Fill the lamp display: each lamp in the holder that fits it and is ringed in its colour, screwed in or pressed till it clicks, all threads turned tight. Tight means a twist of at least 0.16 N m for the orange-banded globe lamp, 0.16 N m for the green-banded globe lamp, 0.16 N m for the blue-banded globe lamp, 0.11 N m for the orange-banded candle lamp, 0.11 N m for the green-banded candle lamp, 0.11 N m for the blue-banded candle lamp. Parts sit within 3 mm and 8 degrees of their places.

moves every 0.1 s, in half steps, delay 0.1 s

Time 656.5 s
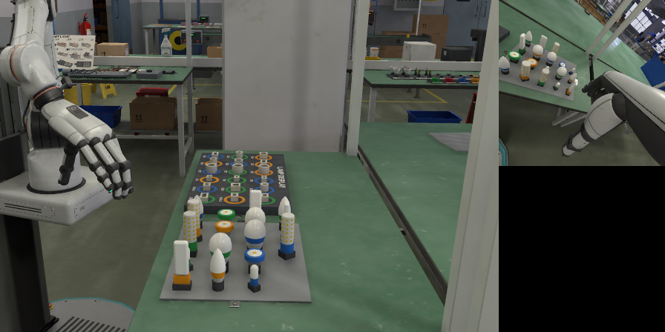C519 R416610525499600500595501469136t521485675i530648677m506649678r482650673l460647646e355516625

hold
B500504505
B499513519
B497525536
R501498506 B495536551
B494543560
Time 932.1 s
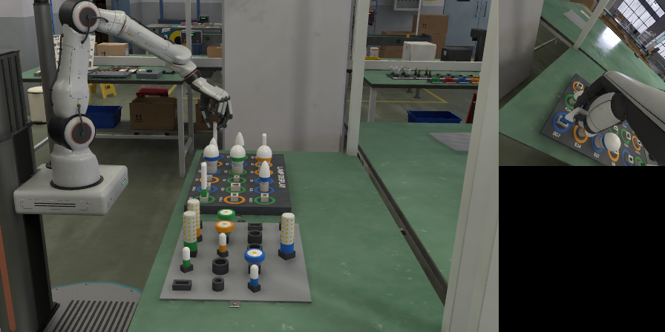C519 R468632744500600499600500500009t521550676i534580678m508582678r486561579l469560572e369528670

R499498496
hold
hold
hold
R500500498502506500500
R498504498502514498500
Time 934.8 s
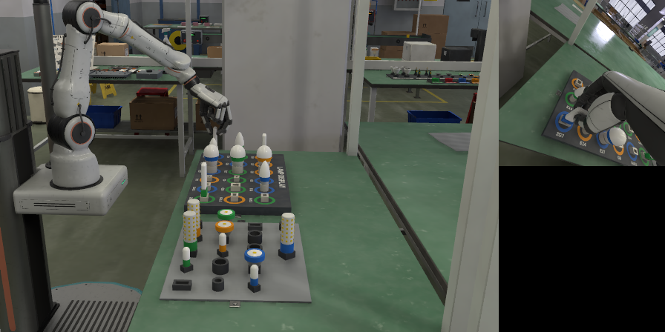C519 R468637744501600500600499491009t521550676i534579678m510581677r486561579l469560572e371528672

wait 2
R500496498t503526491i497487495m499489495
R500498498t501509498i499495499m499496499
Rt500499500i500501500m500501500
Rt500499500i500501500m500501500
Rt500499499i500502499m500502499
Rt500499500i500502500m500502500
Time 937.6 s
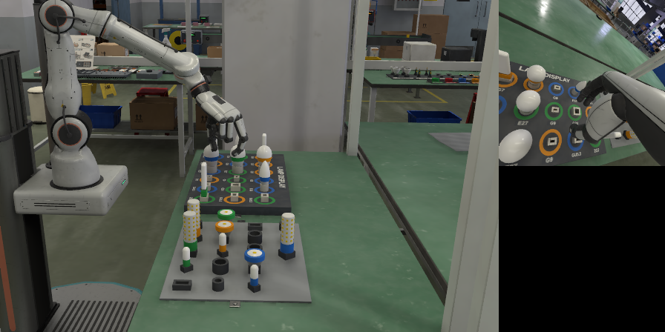C519 R482632666499600500590501456061t521525677i534607678m509608678r486557594l470555585e357526658

R520510388498514498500
R520510388496516499500
R522510388496516499500
R520510390498516498500
R520510390498516498500
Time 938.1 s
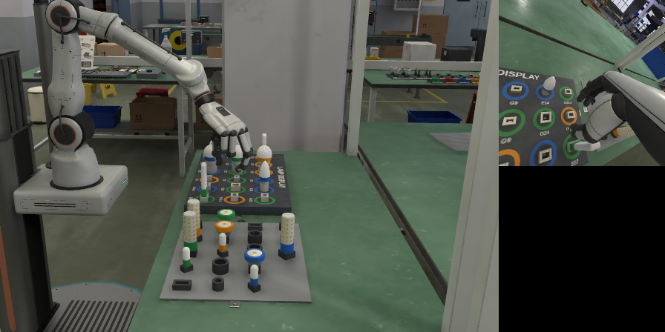C519 R488636637499600500583501444061t521525677i534607678m509608678r486557594l470555585e364527658

R520510390496516499500
R520510390496516499500
R520510390498516498500
R520510392498514498500
R522510390498514498500
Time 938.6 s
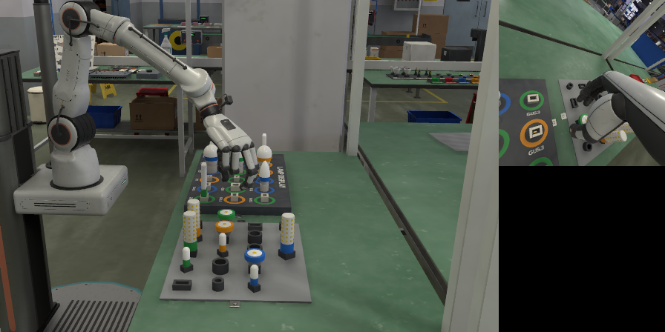C519 R493639607499600501574501433061t521525677i534607678m509608678r486557594l470555585e377528653

R522510388496516501500
R520510390496516501500
R520510392498516498500
R520510390498516498500
R520510390496514499500
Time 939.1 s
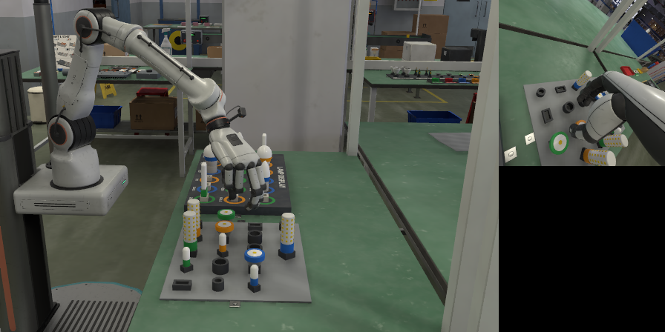C519 R499642578499600501564502423061t521525677i534607678m509608678r486557594l470555585e390534642

R520510392496514499500
R520512392498516498500
R520514392498516498500
R519518401496514499500
R518522411496512499500
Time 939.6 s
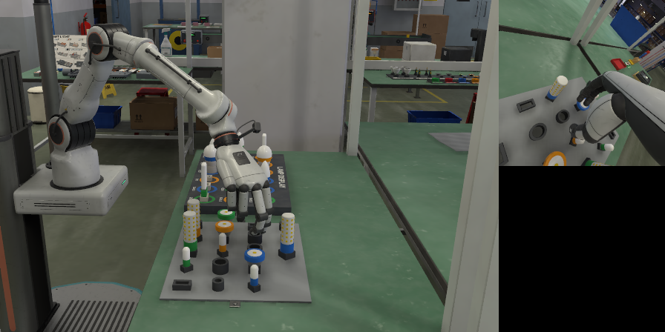C519 R504645549499600501553502415061t521525677i534607678m509608678r486557594l470555585e402544628

R512526436496508499500
R507528463496506499500
R504520487
hold
R500500502
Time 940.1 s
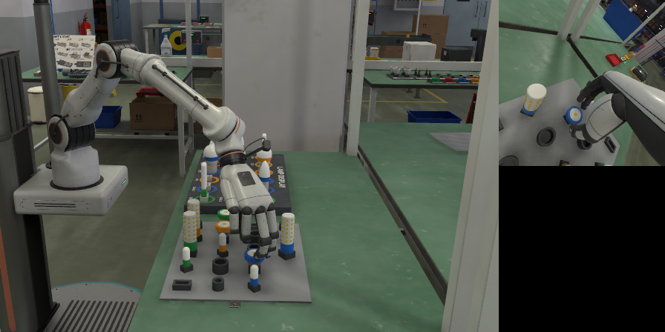C519 R507652533499600500547501412061t521525677i534607678m509608678r486557594l470555585e409553620

hold
hold
hold
hold
R499496506
hold
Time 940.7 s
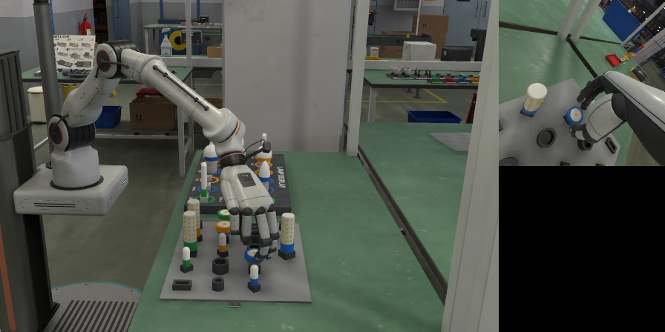C519 R507652533499600499547500412061t521525677i534607678m509608678r486557594l470555585e409553620

hold
hold
R498514500t500503500i500496500m500497500
R498528502t500505500i500494500m500495500
R496528503t500505500i500494500
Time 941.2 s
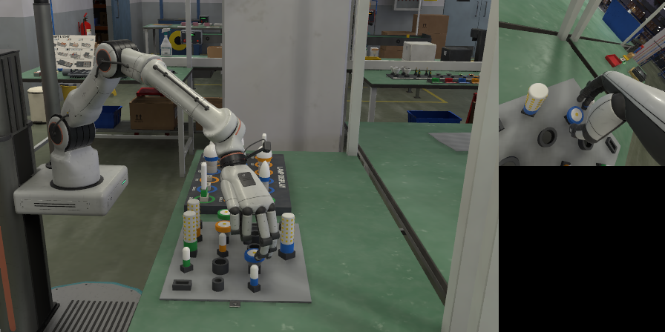C519 R507653534499600499547500412059t521526677i534606678m509607678r486557594l470555585e410553620

R498514502t500504500i500494500m500495500
Rt500504500i500494500m500496500
Rt500504500i500494500m500496500
Rt500499500i500498500m500496500
Rt500499500m500496500
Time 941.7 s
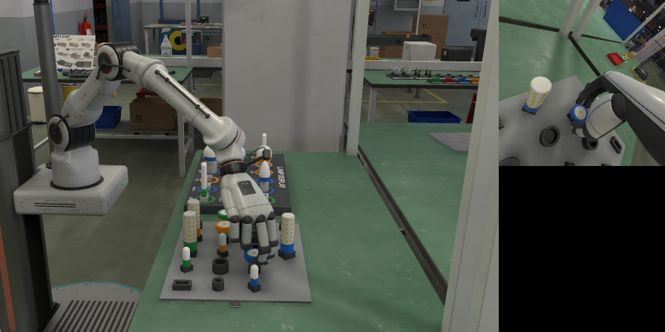C519 R507657534499600499547500412045t521532677i534597679m508599678r486557594l470555585e410555619

Rm500496500
Rt500504499i500497499m501500500
Rt501510499i499494499m500498499r500500497l500500498
Rt501515497i499492498m500495498r500500496l501500496
R498496500t501519496i499490497m500492497r500500496l501501496
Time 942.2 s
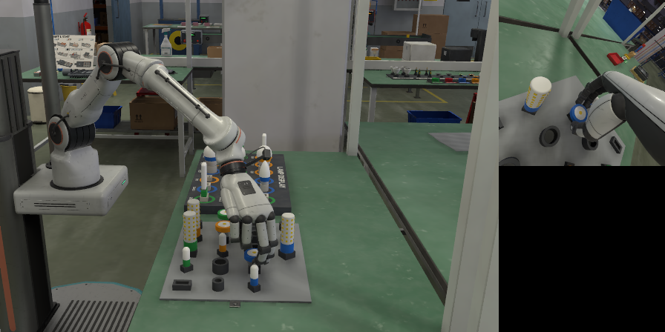C519 R507657534499600499547500412043t521532677i534596678m509597678r486557593l470555584e410555619

R498482500t502523495i498487497m500490497r500500496l501501496
R497462504r500500496l501501496
R492438517500494500500t502524495i498487497m499489497r500500496
R488422534500488500500m499489496r499501496l500501497
R480424559502478500500r499501496l500501497
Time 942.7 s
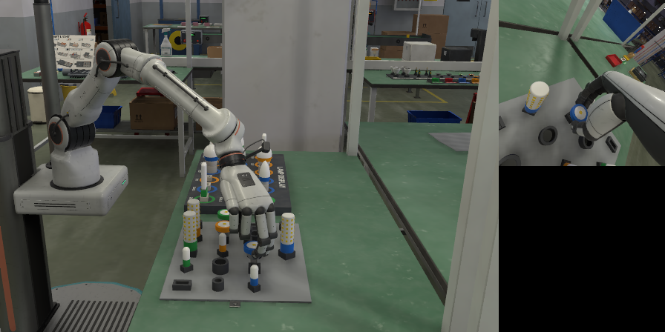C519 R507651535499600499548500412041t521533677i534595678m509596678r486557586l470557578e408552621

R472438580502470500500t503524494r500501496l500501497
R468454595500466500500r500501497l500501497
R468464597502464500500
R467472599502462502500r499502498l500501499
R465474599502462502500
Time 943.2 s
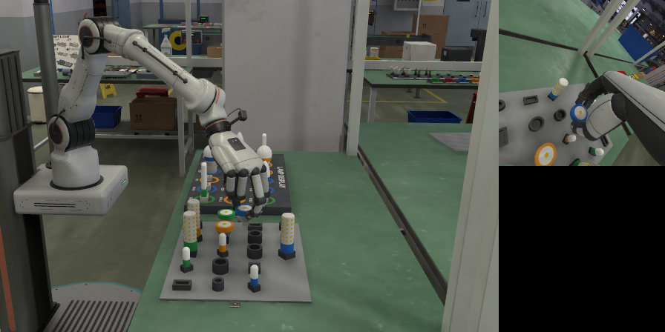C519 R500635556500600498570499429041t521533677i534595678m508596677r486558581l469559573e393537634

R467476599504464501500
R467476599504464501500t502524494r500502499
R467476599504462501500
R467476601504462499500
R467476599504464499500
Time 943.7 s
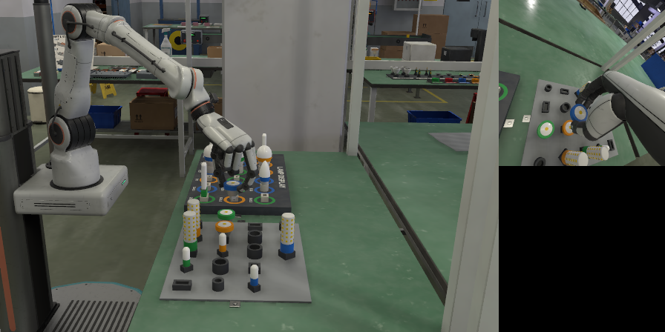C519 R491629582499600498590500457041t521533677i534595678m508596677r486561580l469559572e378529646

R465476601504462501500
R467476599504462501500
R468476597502462502500
R467476599502462502500
R466476597504464501500
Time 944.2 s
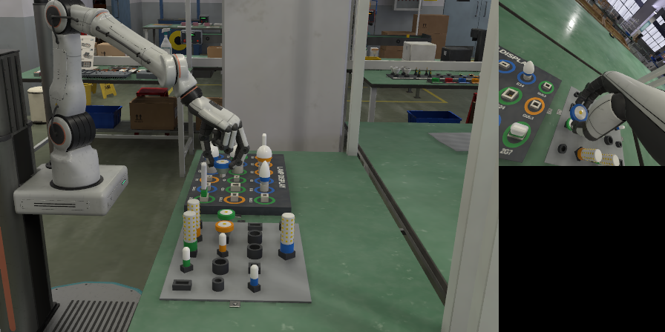C519 R483623609500600498600500490041t521533677i534595678m508596677r486561580l469559572e363527656

R467476599504462501500
R469478599504462501500
R467482601504462503500
R467490599504462503500
R470512593504464501500
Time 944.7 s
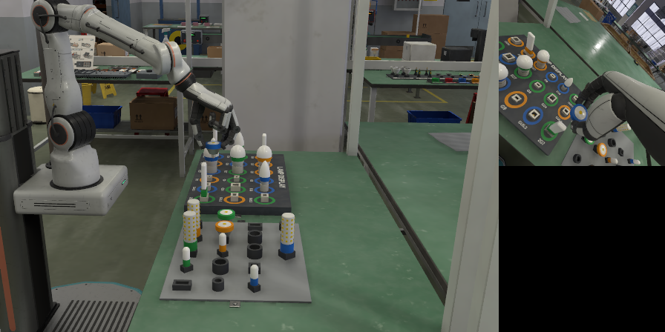C519 R474617636500600498597500525041t521533677i534595678m508596677r486561580l469559572e350527662

R471536587504468501500
R477568568502474502500
R485588542502484502500
R492596519504492501500
R497586506
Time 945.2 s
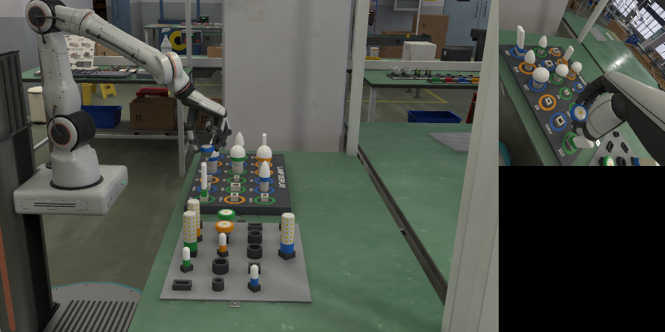C519 R467629655499600498587501549041t521533677i534595678m508596677r486561580l469559572e348527661

R500566500
R500544498
R498524498
hold
hold
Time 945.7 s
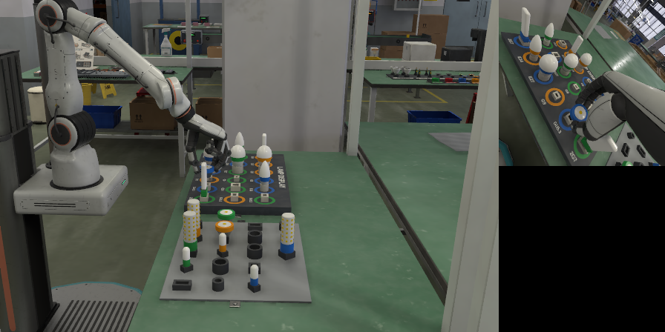C519 R467645656499600500587501550041t521533677i534595678m508596677r486561580l469559572e356526659

hold
hold
hold
R500500498
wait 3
R500502498
R500506498500500498500
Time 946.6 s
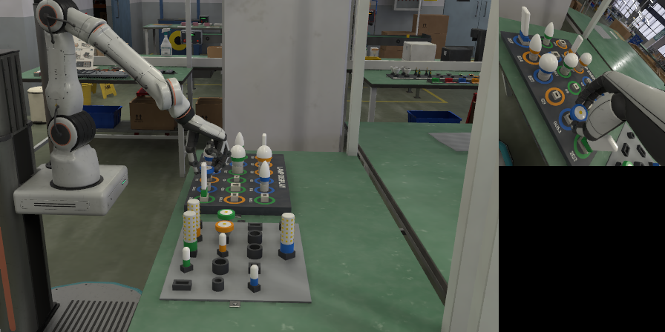C519 R467645656499600500587501550041t521533677i534595678m508596677r486561580l469559572e356526659

R500510500
R498510500
R498510500
R500510498
R500512498
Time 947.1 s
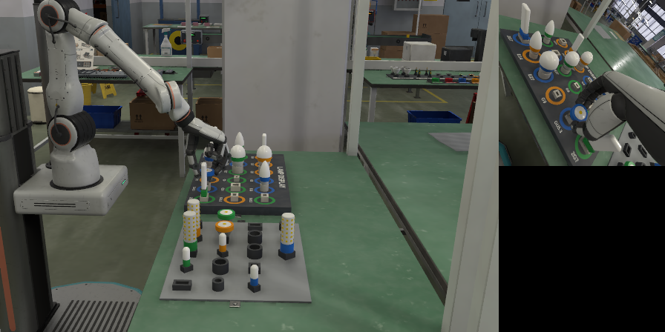C519 R467648656500600500587500550041t521533677i534595678m508596677r486561580l469559572e358526659

R498512500
R500498500
hold
hold
hold
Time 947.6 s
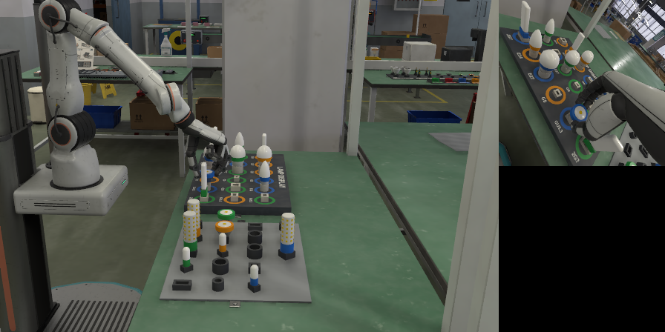C519 R467648656500600500587500550041t522533677i534595678m508595677r486561580l469559572e358526659

hold
hold
R498500500
R498504500
R500508500
R500510500
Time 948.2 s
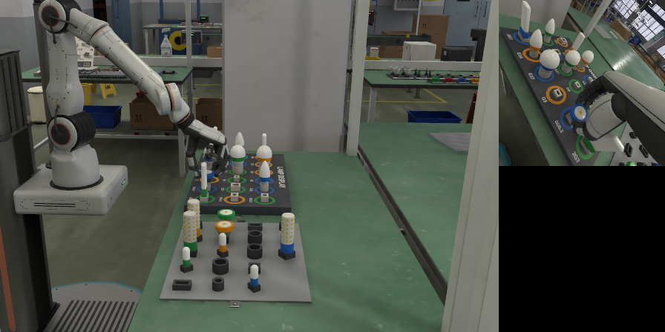C519 R467649656500600500587500550041t522533677i534595678m508595677r486561580l469559572e358526659

R498510500
R498506500
R500502500
hold
hold
R498510498
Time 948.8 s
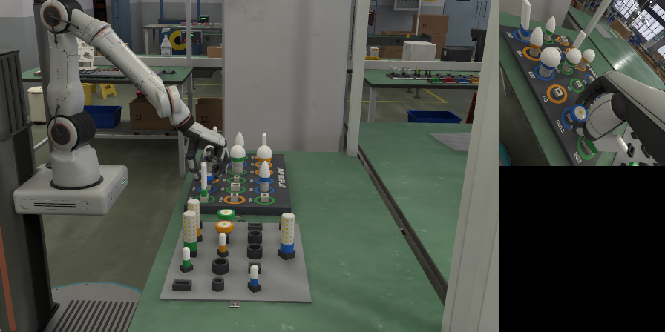C519 R467651656500600500587500550041t521533677i534595678m508595677r486561580l469559572e360526658

R498518498t502534490i497482495m500485495
R498526500t502536489i497481494m500484494
R498534500t503537489
R498534498
hold
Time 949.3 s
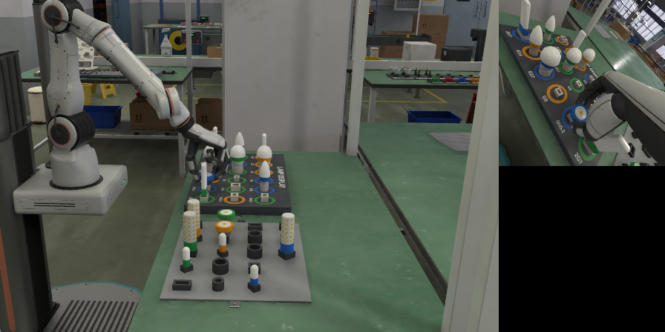C519 R468652656501600500587499550040t521532676i534593677m509594676r486561580l469559572e361526658

hold
R498512498
R498496498
R498494498
hold
